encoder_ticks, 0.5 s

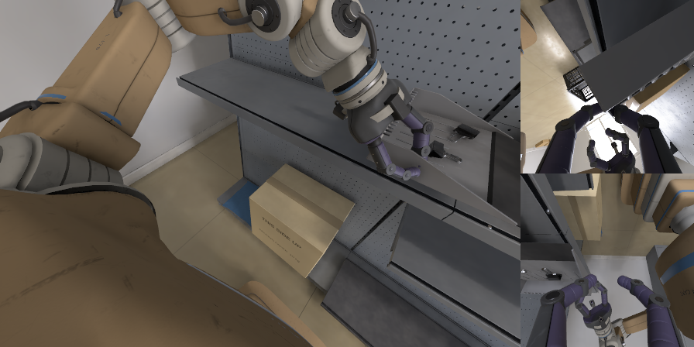R joints 121 52 -85 116 -55 39 2, 351 -125 1079, 2 71 -71, -100 2 0, 30, tips 0 -24 146, 0 23 146. L joints 116 33 -87 116 -47 6 -15, 405 0 1058, 26 -72 -64, 86 -14 50, 0, tips 0 7 145, 0 -10 146. Torso joints 408. Camera 90 50 1274, 49 43 -75, 65 -76 0
3430,2645,1077,3370,1419,2486,2067,30,0,-24,146,0,23,146,3365,2419,1062,3364,1513,2121,1881,0,0,7,145,0,-10,146,408

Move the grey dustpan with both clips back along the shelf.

3430,2644,1077,3370,1419,2486,2067,30,0,-24,146,0,23,146,3429,2498,1076,3494,1413,2017,2091,0,0,-16,130,0,26,123,408
